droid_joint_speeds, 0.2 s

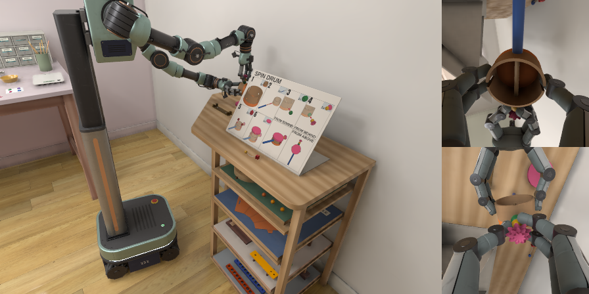R joints 58 -15 47 -4 -99 -18, 678 -68 1114, 10 9 -99, 86 49 13, 4, tips 0 -11 144, 12 11 145, -12 11 145. L joints 35 -8 34 98 -56 147, 677 -49 1048, 50 -87 1, 86 50 13, 65, tips 0 43 146, 12 -39 147, -12 -40 146. Torso joints 879. Base. Camera -35 -1326 1544, 36 78 -52, 91 -41 3

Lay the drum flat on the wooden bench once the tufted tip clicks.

[0.01, -0.01, -0.02, -0.04, 0.00, 0.00, 1.00, 0.000, 0.000, 0.000, 0.000, 0.000, 0.000, 0.000, 0.000, 0.000, 0.01, 0.00, -0.01, 0.00, 0.00, -0.01, 0.60, 0.000, 0.000, 0.000, 0.000, 0.000, 0.000, 0.000, 0.000, 0.000, 0.000, 0.000, 0.000, 0.00]
